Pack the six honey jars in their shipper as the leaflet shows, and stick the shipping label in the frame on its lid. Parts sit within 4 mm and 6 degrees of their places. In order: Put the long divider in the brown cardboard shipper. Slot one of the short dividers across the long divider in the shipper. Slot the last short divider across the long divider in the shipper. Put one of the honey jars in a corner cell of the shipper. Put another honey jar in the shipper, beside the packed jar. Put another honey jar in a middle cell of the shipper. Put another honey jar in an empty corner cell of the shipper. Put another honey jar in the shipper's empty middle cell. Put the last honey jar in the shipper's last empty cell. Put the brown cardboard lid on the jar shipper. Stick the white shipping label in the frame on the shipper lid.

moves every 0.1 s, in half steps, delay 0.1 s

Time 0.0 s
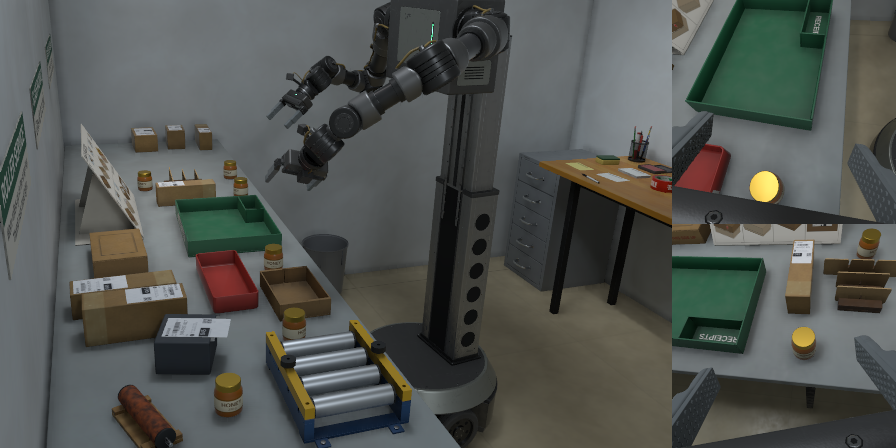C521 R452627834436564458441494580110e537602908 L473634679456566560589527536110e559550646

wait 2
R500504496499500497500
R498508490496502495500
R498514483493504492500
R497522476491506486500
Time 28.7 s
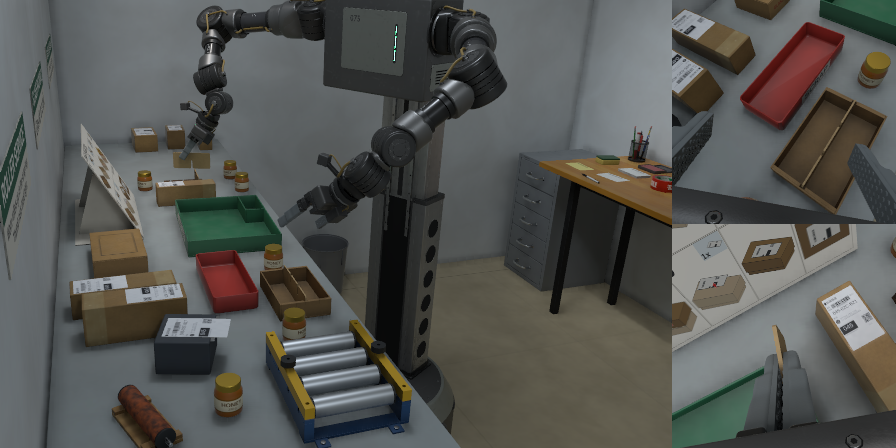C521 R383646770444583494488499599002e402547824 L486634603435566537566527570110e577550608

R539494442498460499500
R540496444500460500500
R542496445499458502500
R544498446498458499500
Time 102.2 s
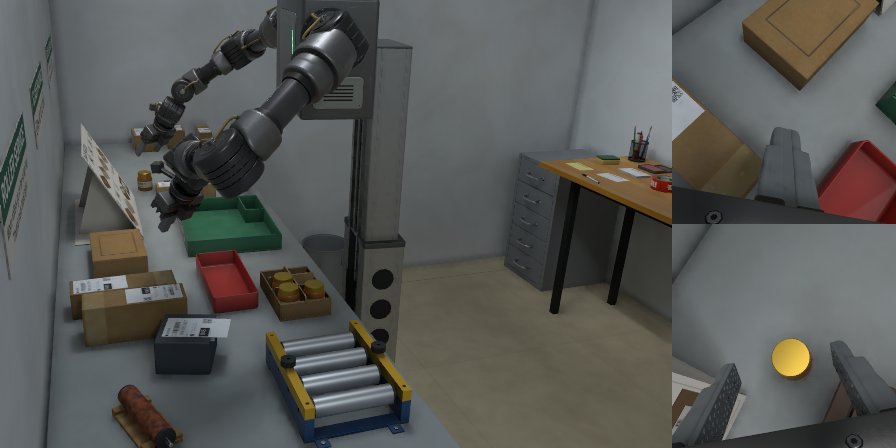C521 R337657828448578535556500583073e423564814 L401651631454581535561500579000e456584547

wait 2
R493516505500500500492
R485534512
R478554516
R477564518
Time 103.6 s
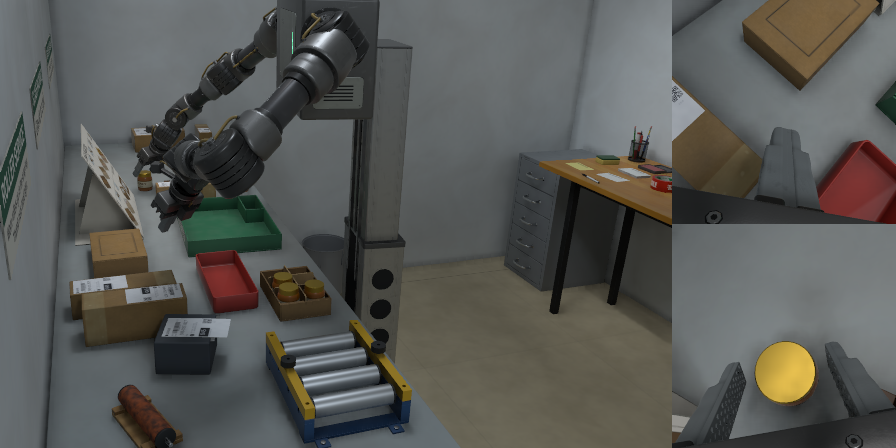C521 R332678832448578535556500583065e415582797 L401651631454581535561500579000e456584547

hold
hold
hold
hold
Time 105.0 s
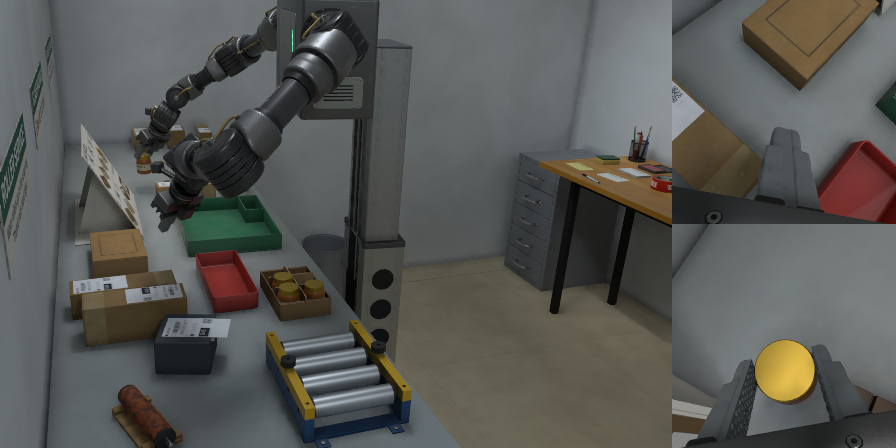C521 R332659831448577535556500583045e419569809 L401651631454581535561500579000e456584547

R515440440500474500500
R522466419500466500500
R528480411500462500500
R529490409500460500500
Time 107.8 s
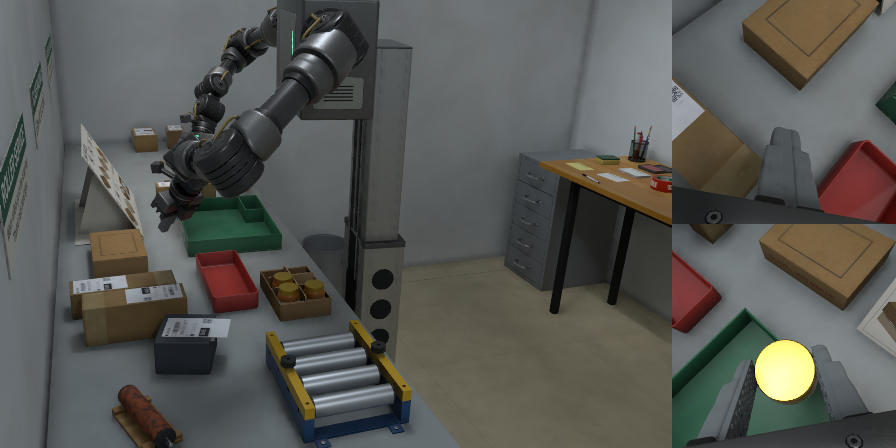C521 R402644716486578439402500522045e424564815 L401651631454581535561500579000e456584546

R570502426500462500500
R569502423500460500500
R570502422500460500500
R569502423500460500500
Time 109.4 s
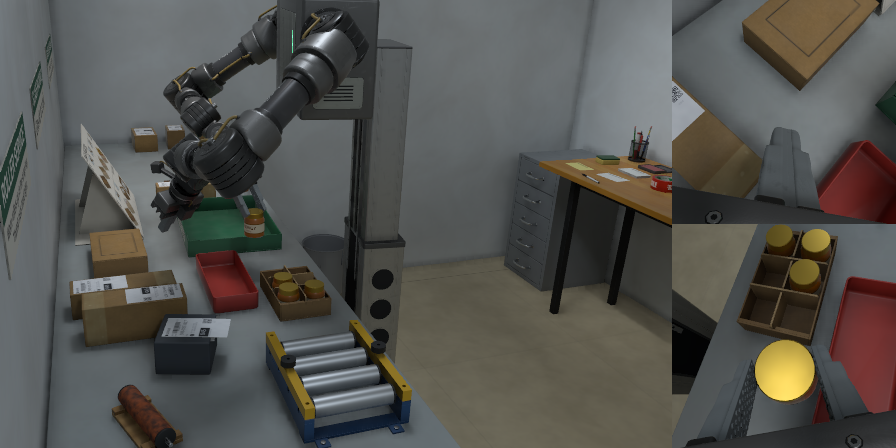C521 R456648654548578460435501424045e394589740 L401651631454581535561500579000e456584547

R562504420500464500500
R553502433498470499500
R540500449498476499500
R521500473500486500500
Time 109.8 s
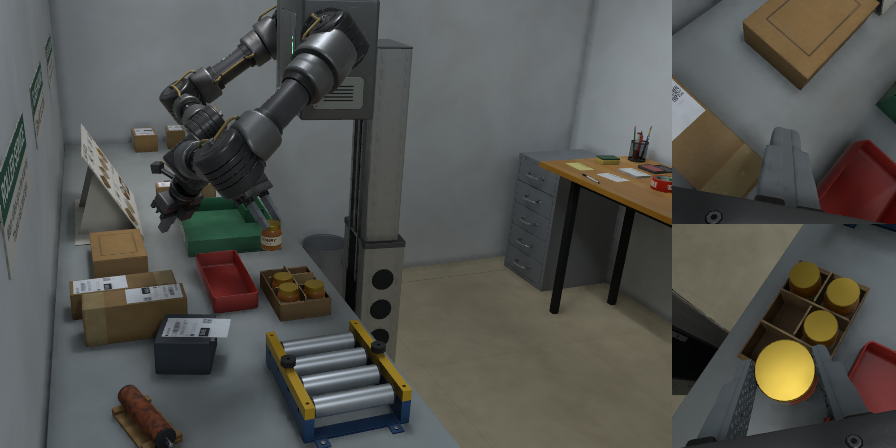C521 R469649638557578472455501411045e398588712 L401652631454581535561500579000e456584547

hold
hold
hold
hold
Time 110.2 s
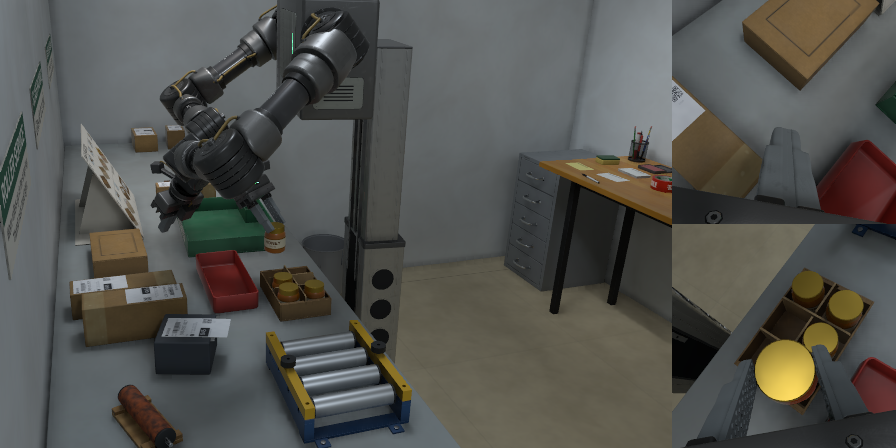C521 R470649636557578475459501409045e400588706 L401651631454581535561500579000e456584547

hold
R504516497498500499500
R505536498
R504550500
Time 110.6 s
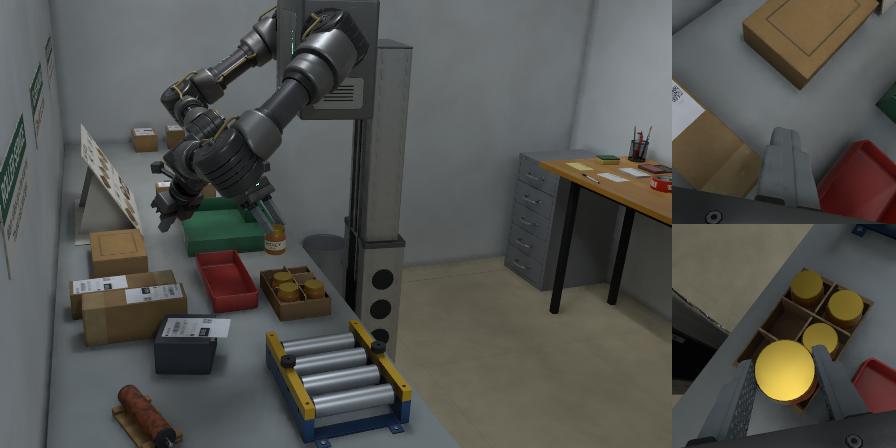C521 R471653636558578474459500409045e401590706 L401651631454581535561500579000e456584547

R503552499497502501500
R500544500
R500534500
R500528500
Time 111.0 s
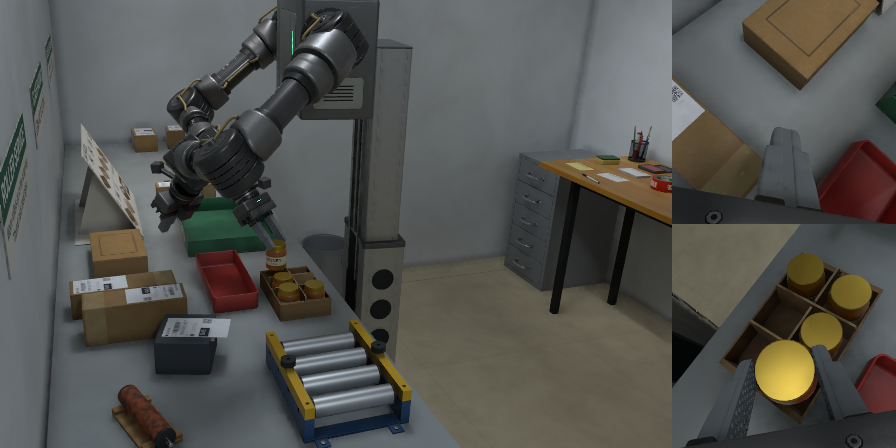C521 R471662635557577473458499409045e404594708 L401651631454581535561500579000e456584547

R500526500
R499534502
R499542502
R502542501
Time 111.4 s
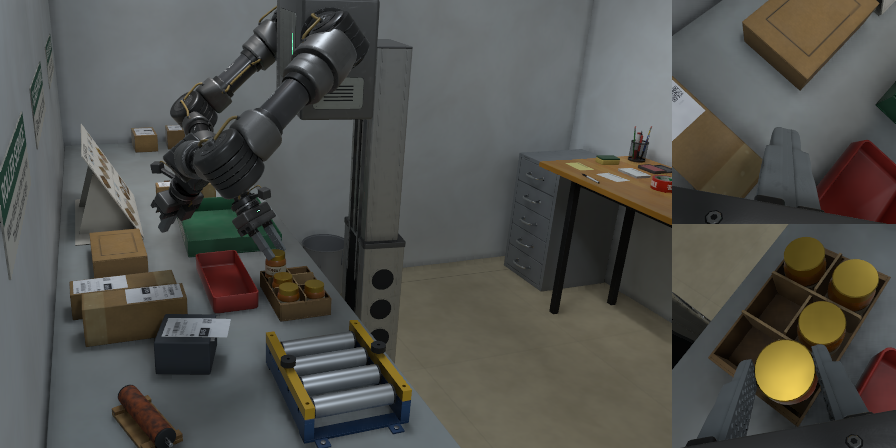C521 R471670636557577473458499409045e407597708 L401651631454581535561500579000e456584547

R500536500
R500528500
R500520500
R500510500
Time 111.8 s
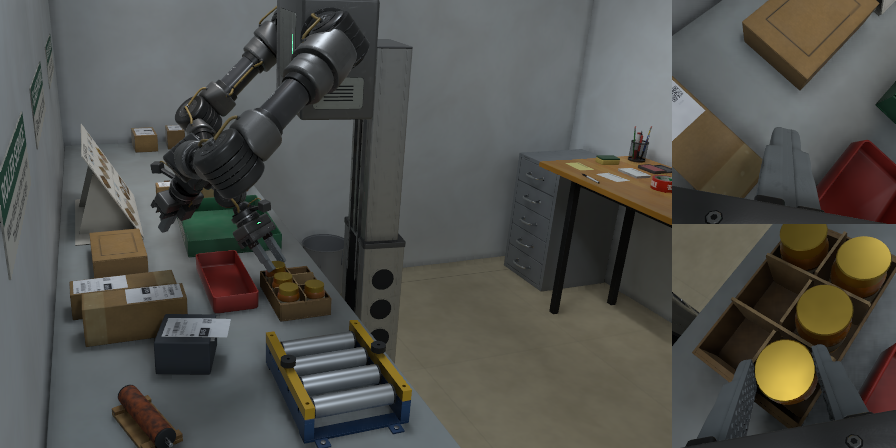C521 R471676635557577473458499409045e409599707 L401651631454581535561500579000e456584547

R499504502
hold
hold
R499502502502500501511
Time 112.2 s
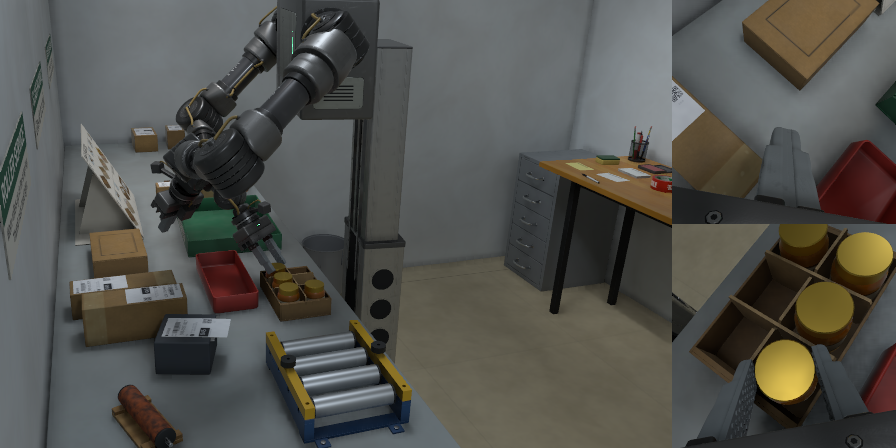C521 R471677635558577473458499409045e410600707 L401651631454581535561500579000e456584547

hold
hold
hold
R500488500
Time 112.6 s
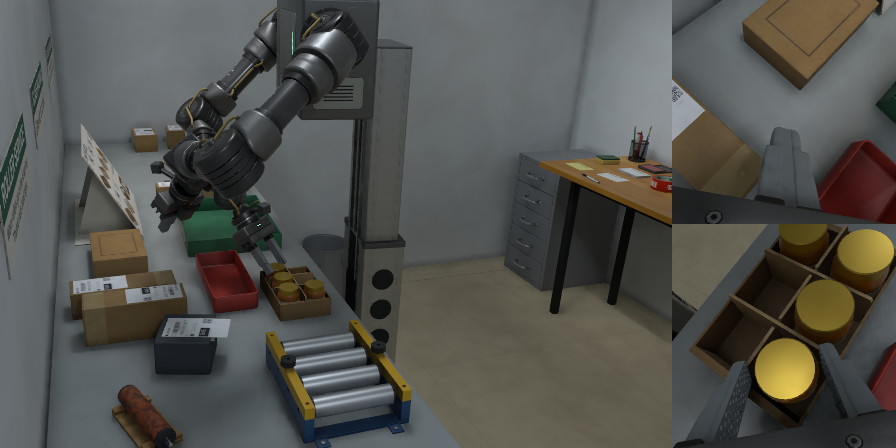C521 R471677636557578474458500409056e410600707 L401652631454581535561500579000e456584547

R500470500
R500448500
R499430502
R495426513500506500518
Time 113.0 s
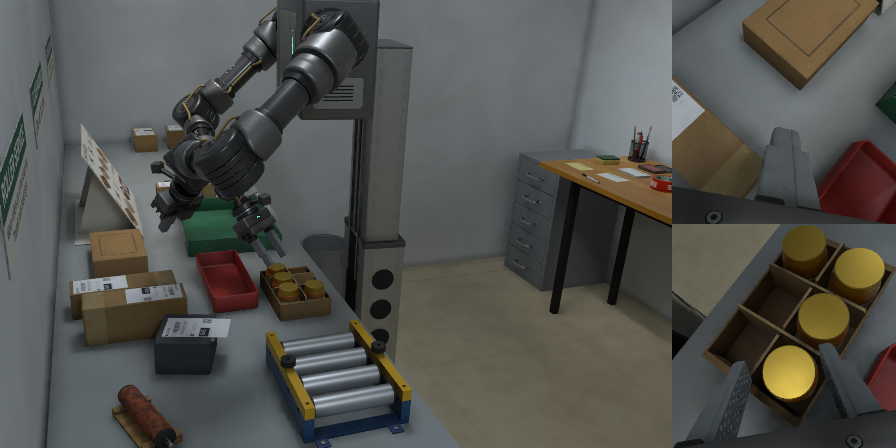C521 R471667636557578473458500409056e406596708 L401651631454581535561500579000e456584547

R488432532500518500500
R478450552500528500500
R472470567498534499500
R468486574499538497500
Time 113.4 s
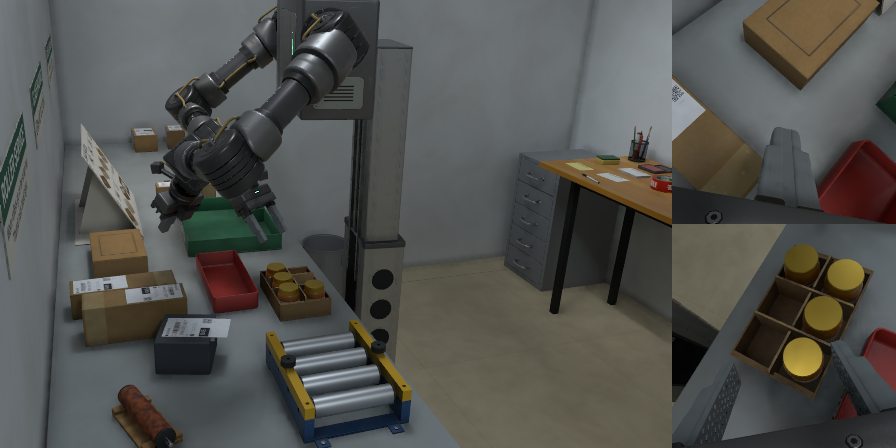C521 R467657643552578466446499416074e401594717 L401652631454581535561500579000e456584547

R465492576499540497500
R462492573500540500500
R459494574500540500500
R456494572500540500500
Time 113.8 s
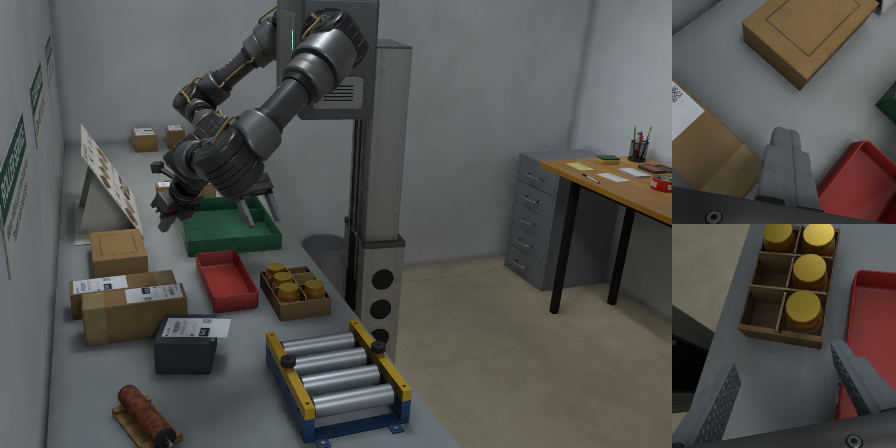C521 R460655658541577452424499435074e400596743 L401651631454581535561500579000e456584547

R453494573498540499500
R449492573498538499500
R445494575500538500500
R444494572500540500500
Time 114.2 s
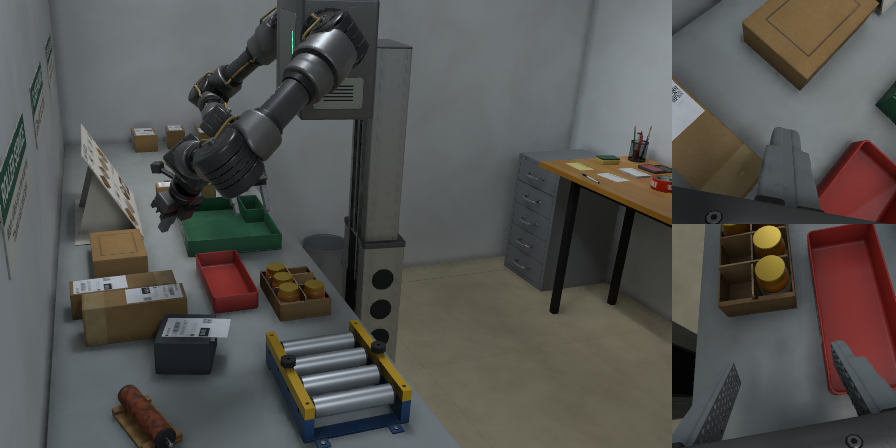C521 R449653674526577442409500459074e405594770 L401651631454581535561500579000e456584547

R442494572498540499500
R440492572498540499500
R437492573500540500500
R435492572500540500500
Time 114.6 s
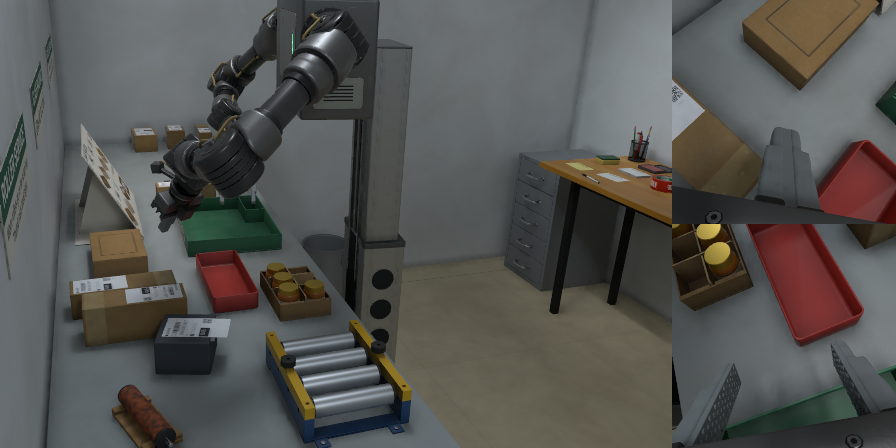C521 R435651691506577436400500490074e418586797 L401651631454581535561500579000e456584547

R434494574498540499500
R433494573497540501500
R433494573499540502500
R434494571500540500500
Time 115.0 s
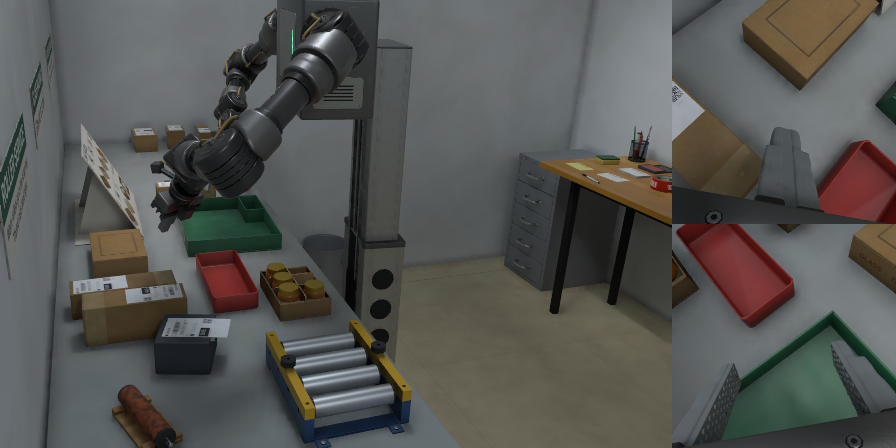C521 R423650704490576436401500515074e426578809 L401651631454581535561500579000e456584547

R431494572500540500500e527454539
R433496573499540502500e523454534
R432496575499540502500
R433496576500540500500
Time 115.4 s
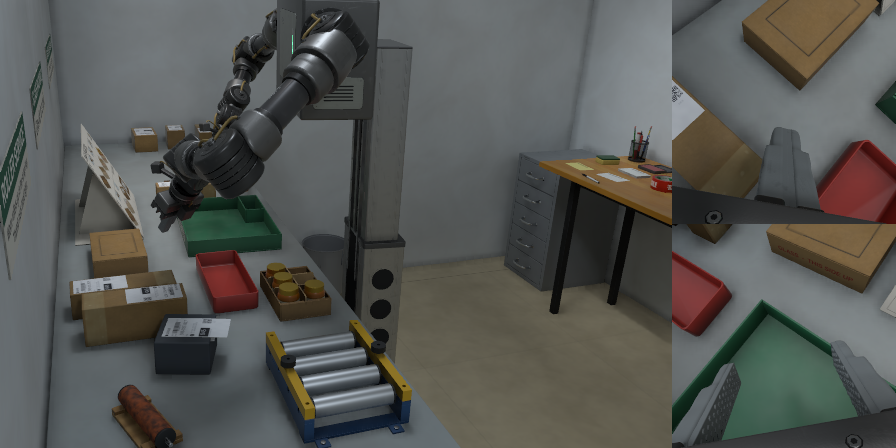C521 R407649722470576442411500547074e433566819 L401651631454581535561500579000e456584546

R434494574500540500500
R433494576499540502500
R436496575499540502500
R438498576500540500500
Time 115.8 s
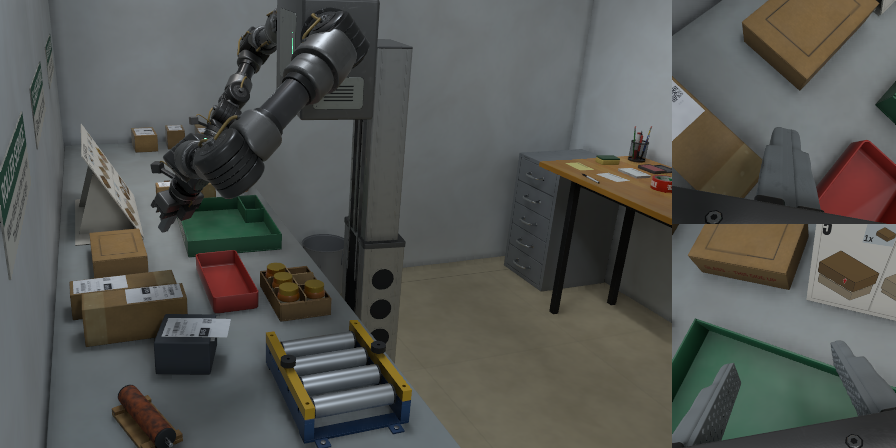C521 R395648735456576451426500567074e436561822 L401651631454581535561500579000e456584546

R441498575500540500500
R442496576499540502500
R445496575499540502500
R450498575502540501500
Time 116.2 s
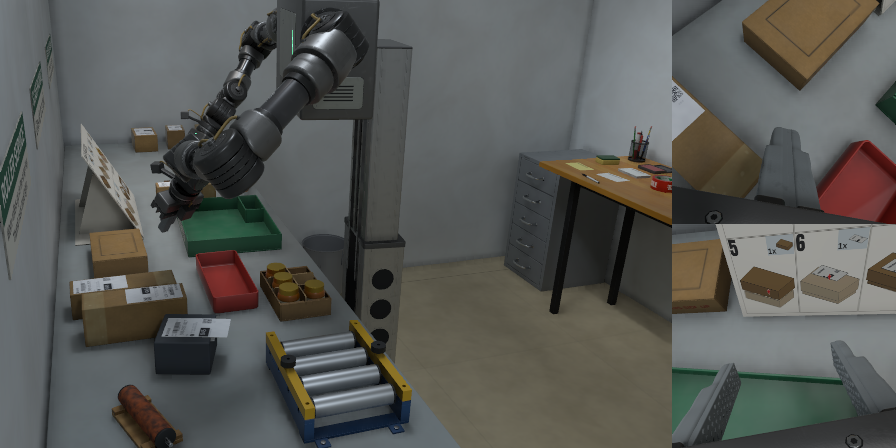C521 R381648753443575467451501587074e438555824 L401651631454581535561500579000e456584547

R451498576502540501500
R454498575500540500500
R456500576500540500500
R460500576500540500500
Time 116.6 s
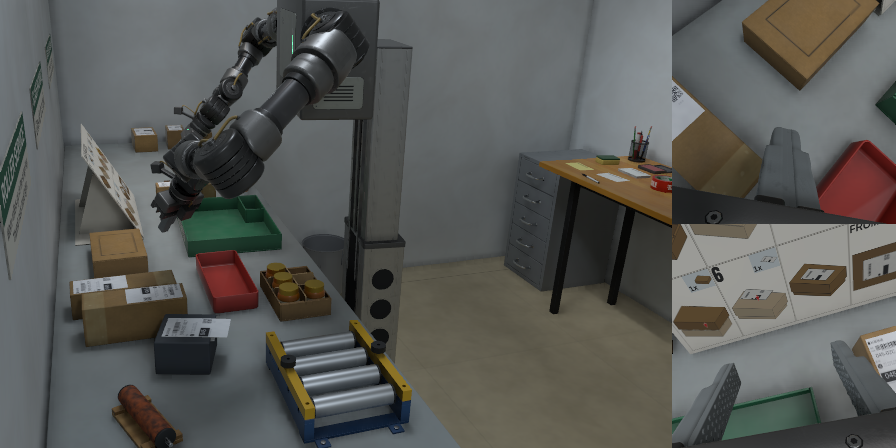C521 R372647767436575483475501597074e439554825 L401651631454581535561500579000e456584547

R465500576502540501500
R469500576502540501500
R473502578500540500500
R477502578500540500500
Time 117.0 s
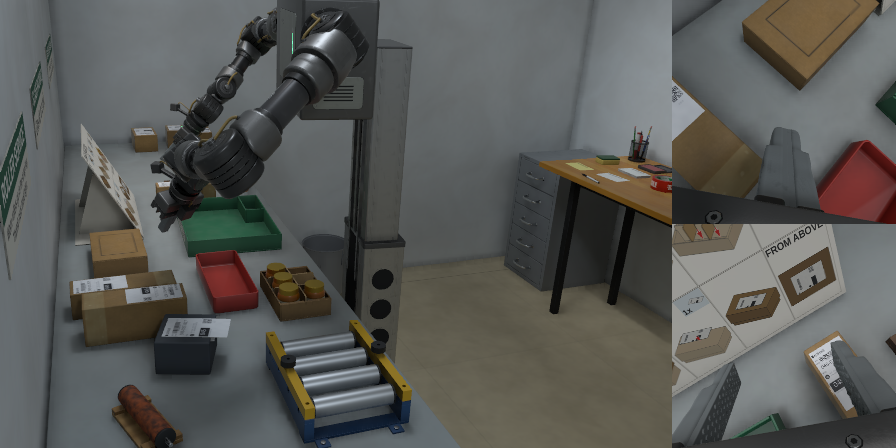C521 R365648783434575502504501600074e438553825 L401651631454581535561500579000e456584547

R483504577500540500500
R487504577501540498500
R490504576501540498500
R496504577500540500500
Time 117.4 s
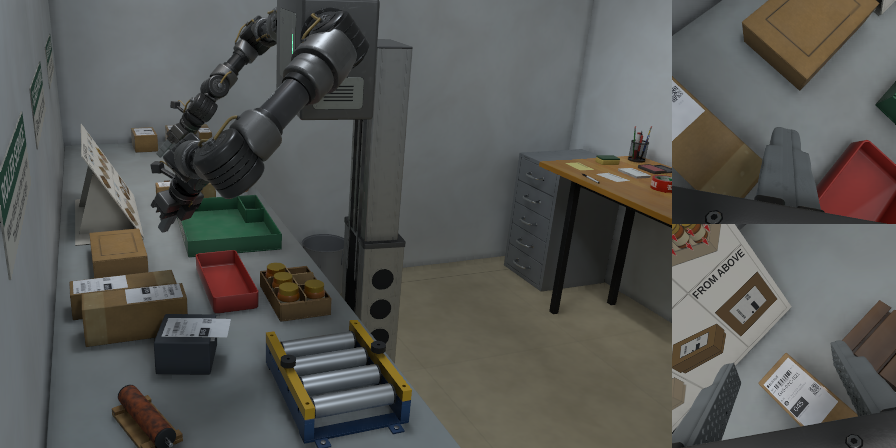C521 R362648800438575521532501595074e438552825 L401651631454581535561500579000e456584547

R501506575500538500500
R509506577501540498500
R515506575501540498500
R519506575500540500500
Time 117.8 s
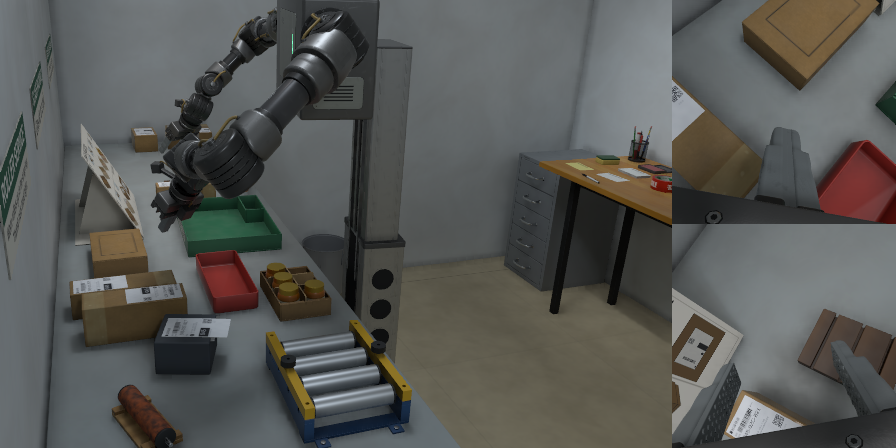C521 R362650816446576537558501582074e437553824 L401651631454581535561500579000e456584547

R524508576500540500500e488496496
R529508574499538497500e490496497
R532508569499536497500
R542510567501536498500
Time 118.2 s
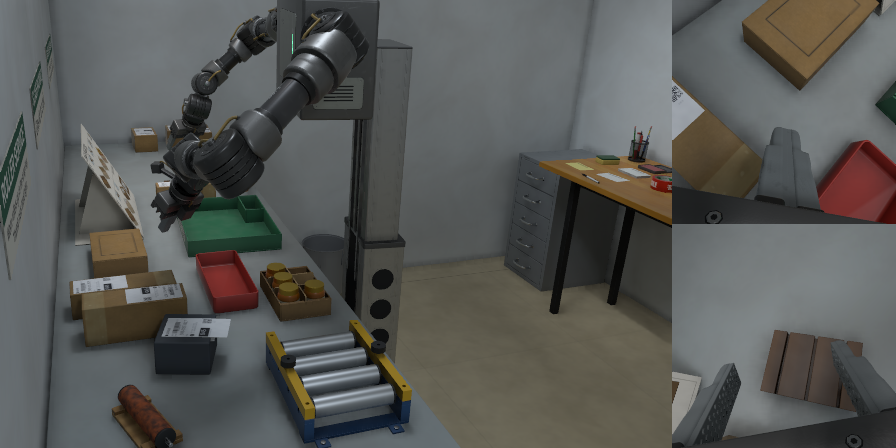C521 R368652833461576551580501560074e435553824 L401652631454581535561500579000e456585547

R546510567500536500500
R553510571498538499500
R561512573498538499500
R569514572498538499500
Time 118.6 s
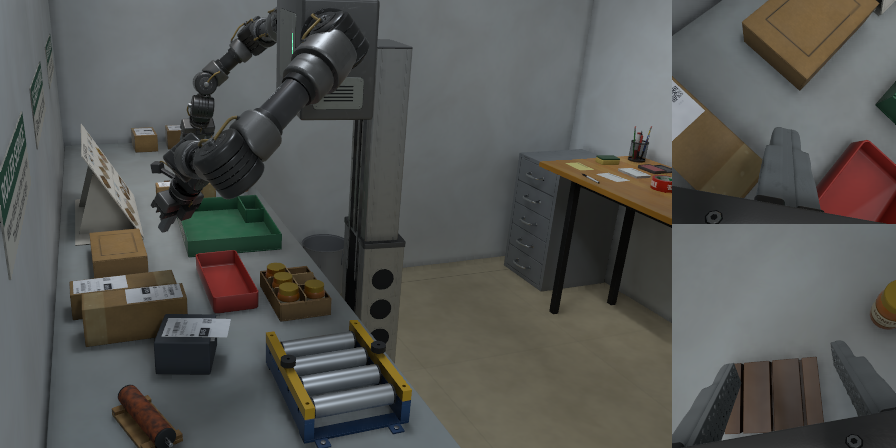C521 R377654846474577558592501540074e436553824 L401651631454581535561500579000e456584546

R572514574498540499500
R576514575499540497500
R578514575499540497500
R574512566498536499500
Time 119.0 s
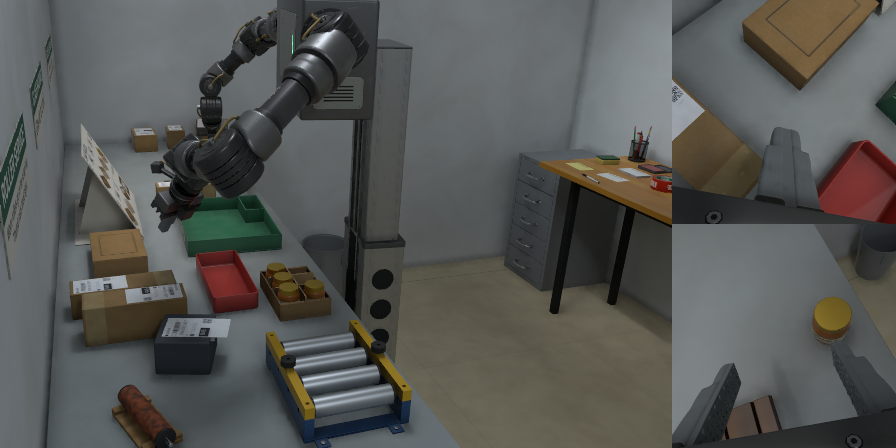C521 R393657862492578563599500512074e437553825 L401651631454581535561500579000e456584546

R564510556500530500500
R544506536500520500500
R521504516
R504500502500502500500
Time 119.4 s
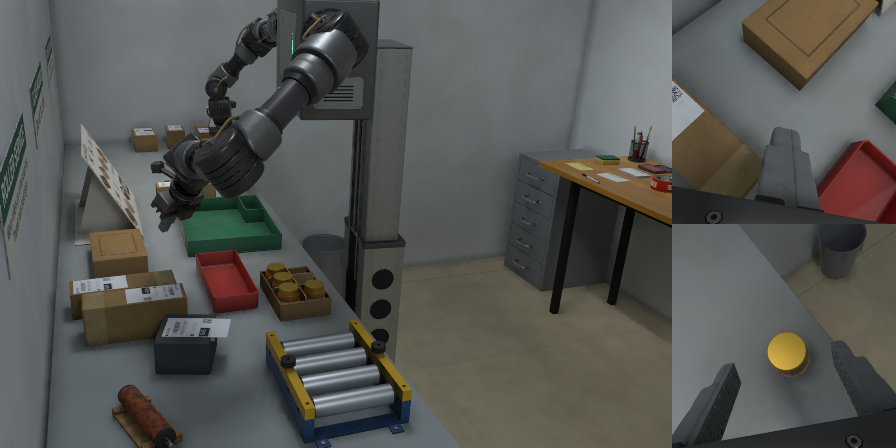C521 R404659872504578562600500494074e439554825 L401651631454581535561500579000e456584546

hold
R498498499
hold
hold
hold
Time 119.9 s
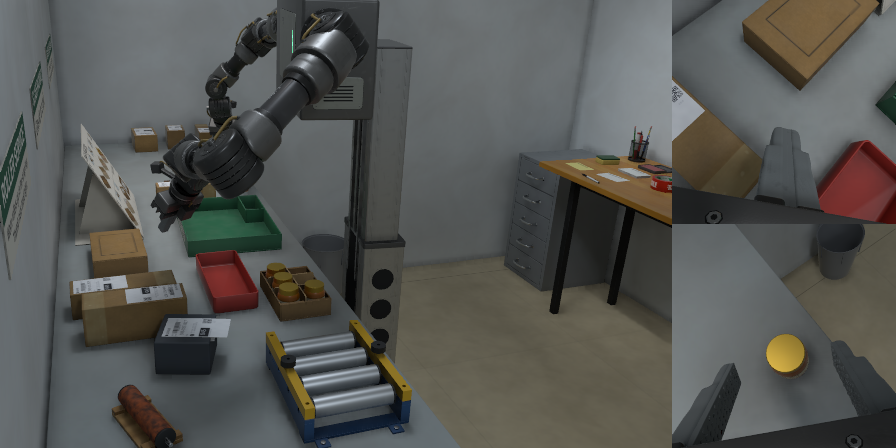C521 R404659872504578562600500493074e439554825 L401651631454581535561500579000e456584546

hold
R500512513500500500492
R498530526
R498548535
R498558535
